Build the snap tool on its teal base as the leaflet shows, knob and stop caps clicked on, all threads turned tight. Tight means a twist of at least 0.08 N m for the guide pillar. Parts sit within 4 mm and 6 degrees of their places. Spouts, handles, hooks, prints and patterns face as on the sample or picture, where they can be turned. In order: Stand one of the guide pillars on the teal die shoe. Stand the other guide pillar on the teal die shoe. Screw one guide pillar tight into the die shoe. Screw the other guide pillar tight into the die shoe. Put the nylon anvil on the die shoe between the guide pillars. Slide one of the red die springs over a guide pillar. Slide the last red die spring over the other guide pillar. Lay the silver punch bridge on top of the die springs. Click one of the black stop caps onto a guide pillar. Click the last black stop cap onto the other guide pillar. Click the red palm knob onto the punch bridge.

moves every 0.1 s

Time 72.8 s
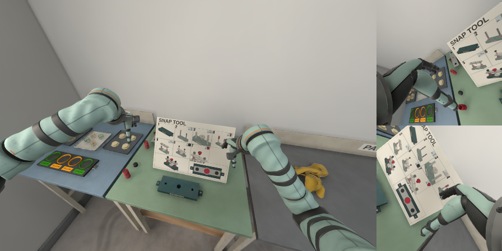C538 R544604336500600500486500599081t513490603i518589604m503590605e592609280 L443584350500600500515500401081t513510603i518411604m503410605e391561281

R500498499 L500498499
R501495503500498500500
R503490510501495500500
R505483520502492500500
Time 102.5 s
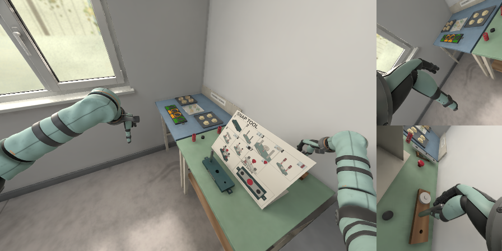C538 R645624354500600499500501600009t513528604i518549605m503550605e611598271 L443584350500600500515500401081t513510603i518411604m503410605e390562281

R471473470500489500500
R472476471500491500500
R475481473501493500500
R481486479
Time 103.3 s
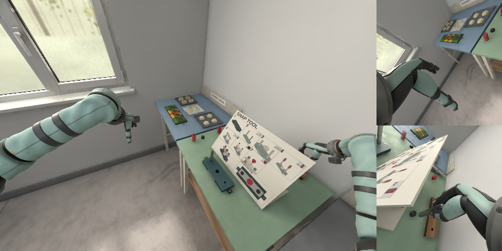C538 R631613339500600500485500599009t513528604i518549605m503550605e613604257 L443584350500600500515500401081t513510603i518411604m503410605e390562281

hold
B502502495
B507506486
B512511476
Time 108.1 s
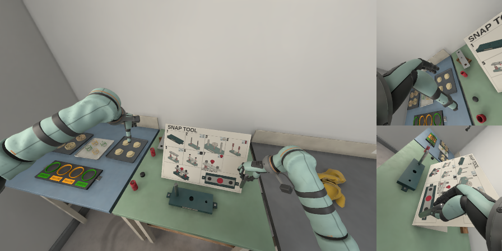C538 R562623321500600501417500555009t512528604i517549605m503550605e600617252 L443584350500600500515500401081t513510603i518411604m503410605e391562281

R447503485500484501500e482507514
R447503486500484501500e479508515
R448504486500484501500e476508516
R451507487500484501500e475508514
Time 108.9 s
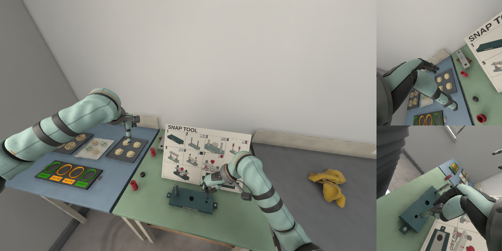C538 R523630312499600500401499513009t512528604i517549605m503550605e583623260 L443584350500600500515500401081t513510603i518411604m503410605e391562281

R499504499
hold
hold
hold
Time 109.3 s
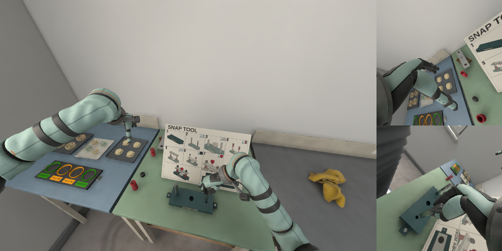C538 R522632312499600500401499512009t512528604i517549605m503550605e582624260 L443584350500600500515500401081t513510603i518411604m503410605e391562281

hold
hold
hold
R501498499
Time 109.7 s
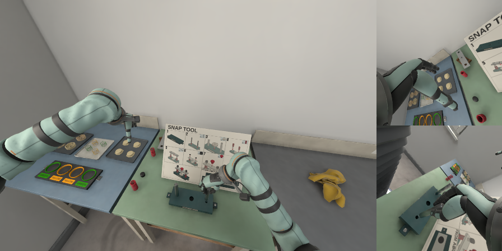C538 R522632312499600500401499512009t512528604i517549605m503550605e582624260 L443584350500600500515500401081t513510603i518411604m503410605e391562281

R502499499
hold
hold
hold
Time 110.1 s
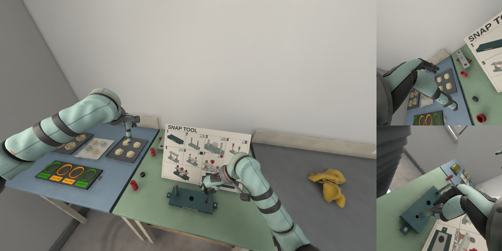C538 R523632312499600500401499512009t512528604i517549605m503550605e582624260 L443584350500600500515500401081t513510603i518411604m503410605e391562281

R501501500
R501504500499500500500
R501504499
R501504499499500500500t500511496m501497499
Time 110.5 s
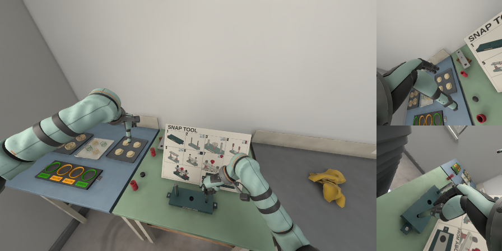C538 R523634312499600499401499512009t512528604i517549605m503550605e582624259 L443584350500600500515500401081t513510603i518411604m503410605e391562281

R500502499
R500500499
hold
hold
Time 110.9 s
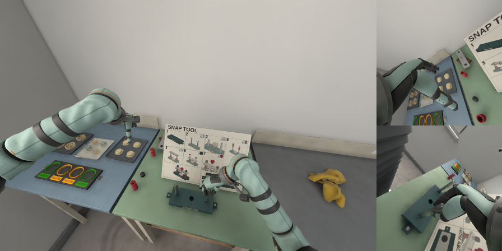C538 R523635312499600499401499512009t511528604i517549605m504551605e582624258 L443584350500600500515500401081t513510603i518411604m503410605e391562281

hold
hold
hold
R500498498501500502500
R500498497502500503500
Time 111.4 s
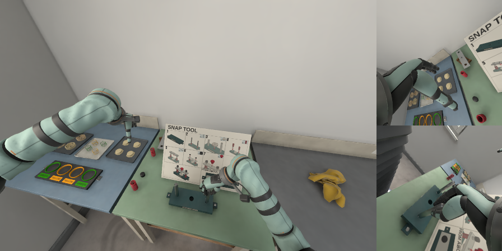C538 R523635312497600500401497512009t511528604i517549605m504551605e582625258 L443585350500600500515500401081t513510603i518411604m503410605e391562281

R500498498502500502500t503511496
R500497499
hold
hold
hold
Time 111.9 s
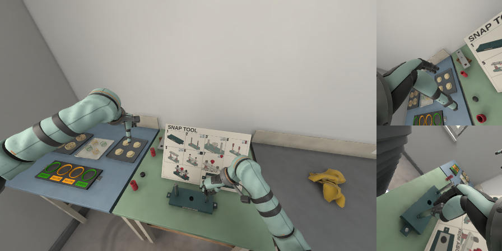C538 R523635312496600501401496512009t512529604i517549606m504551605e582625256 L443584350500600500515500401081t513510603i518411604m503410605e391562281

hold
hold
R500499499
R499499499
R499500499
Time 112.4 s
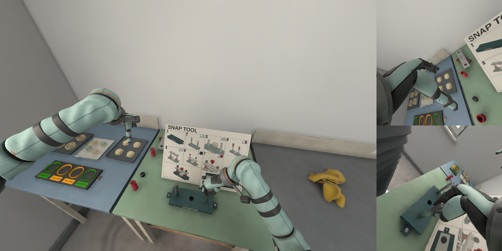C538 R523635312496600501401496512009t512529604i517549606m504551605e581625256 L443584350500600500515500401081t513510603i518411604m503410605e391562281

hold
R500500499
hold
R500499499
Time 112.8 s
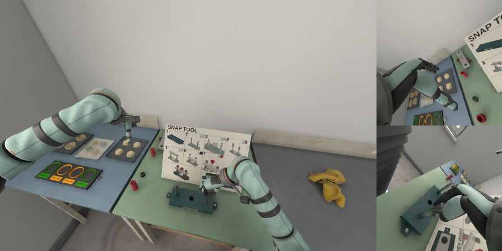C538 R523636312496600501401496512009t512529604i517549606m504551605e581625256 L443584350500600500515500401081t513510603i518411604m503410605e391562281

R500499500
R500499499
R500498498
R501498498
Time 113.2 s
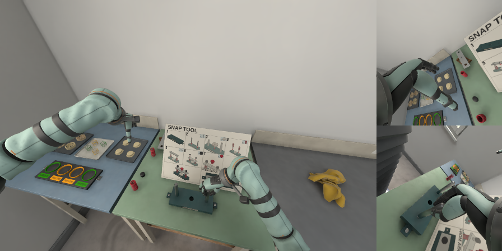C538 R522636312496600501401496512009t512529604i517549606m504551605e581625256 L443584350500600500515500401081t513510603i518411604m503410605e391562281

Re497502499
R501500499
R500500500
R499500500
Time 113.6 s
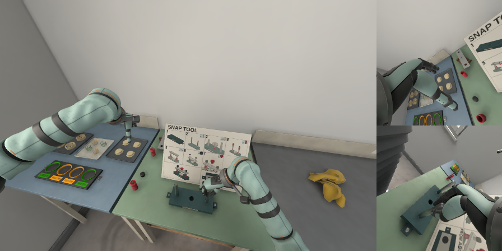C538 R523636312496600501401496512009t512529604i517549606m504551605e580626255 L443584350500600500515500401081t513510603i518411604m503410605e391562281

R500500499
hold
R499499499
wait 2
L502501497500503500500t500498501i500502501m500503500
